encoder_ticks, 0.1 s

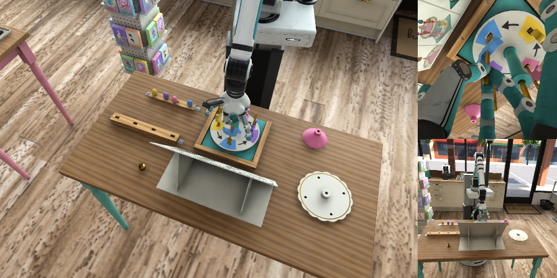R joints 9 25 115 -1 39 -159, 530 -76 199, 0 -1 -100, -87 49 -1, 3, tips 0 -8 146, 89 -29 145, 5 7 146, -7 9 146, -89 -29 145. Torso joints 818. Base. Camera 1189 -73 1061, -55 -7 -83, -13 99 -1
2150,2335,3359,2038,2492,241,3,0,-8,146,89,-29,145,5,7,146,-7,9,146,-89,-29,145,818,0,0,2048

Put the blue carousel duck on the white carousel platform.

2151,2348,3361,2037,2478,242,0,0,2,140,89,-29,145,-2,0,140,1,1,140,-89,-29,145,818,0,0,2048
